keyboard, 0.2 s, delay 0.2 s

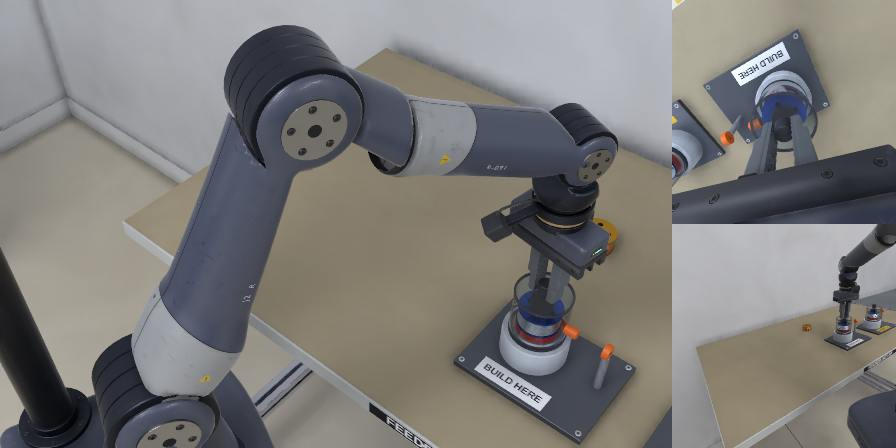R 232 756 670, 1 100 1, -60 0 80, 18. Base. Camera 891, -3 69 72, 100 4 0

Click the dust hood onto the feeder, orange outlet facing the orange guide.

> z16
